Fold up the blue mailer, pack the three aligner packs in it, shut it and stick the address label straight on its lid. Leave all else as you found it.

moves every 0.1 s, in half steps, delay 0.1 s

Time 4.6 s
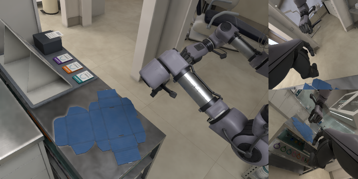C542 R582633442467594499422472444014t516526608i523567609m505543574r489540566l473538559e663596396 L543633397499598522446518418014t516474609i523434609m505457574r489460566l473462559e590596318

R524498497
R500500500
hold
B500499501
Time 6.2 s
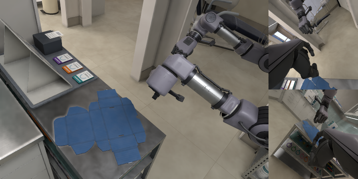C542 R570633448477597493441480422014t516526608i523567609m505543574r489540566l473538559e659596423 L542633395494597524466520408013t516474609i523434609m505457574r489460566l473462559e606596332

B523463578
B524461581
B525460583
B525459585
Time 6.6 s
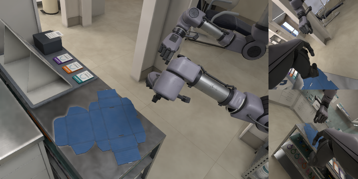C542 R555633449479597488459480411014t516526608i523567609m505543574r489540566l473538559e647596444 L538633392488597522487520403013t516474609i523434609m505457574r489460566l473462559e615596344

B526458588
B526457590
B526457590
B526457589
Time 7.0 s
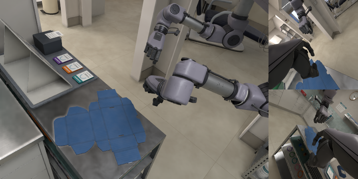C542 R538633447483597483483480403014t516526608i523567609m505543574r489540566l473538559e628596465 L536633387483597518512520403013t516474609i523434609m505457574r489460566l473462559e623596360

B527457589
B527457589
B526458586
B524460583
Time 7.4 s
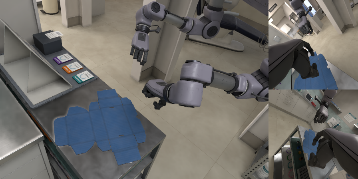C542 R521633440488597480508480402014t516526608i523567609m505543574r489540566l473538559e604596481 L535633382479597513536520409013t516474609i523434609m505457574r489460566l473462559e626596377

B523461581
B523463578
B522464574
B521466571
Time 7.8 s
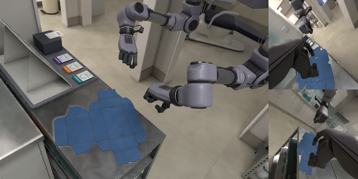C542 R509633431493597477530480407014t516526608i523567609m505543574r489540566l473538559e580596489 L536633377477597508556520420013t516474609i523434609m505457574r489460566l473462559e625596394

B518469564
B516471559
B515473554
B513477547
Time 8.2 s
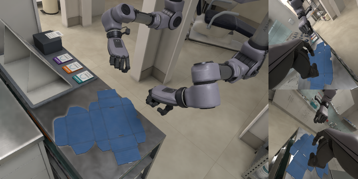C542 R500633422497597476547480414014t516526608i523567609m505543574r489540566l473538559e559596492 L537633374476597504570520431013t516474609i523434609m505457574r489460566l473462559e621596407

B512479542
B510482536
B508486528
B505490521
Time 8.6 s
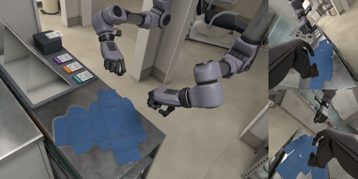C542 R496633415500597476556480420014t516526608i523567609m505543574r489540566l473538559e545596491 L537633371476597501577520440013t516474609i523434609m505457574r489460566l473462559e617596415

B503493514
B502497507
hold
hold
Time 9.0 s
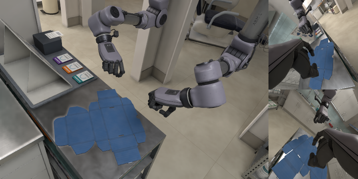C542 R495633413501597476559480422014t516526608i523567609m505543574r489540566l473538559e540596491 L538633371476597500579520443013t516474609i523434609m505457574r489460566l473462559e616596417

hold
hold
hold
R500502500 L500502500
R500512500e500512500 L500512500e500512500
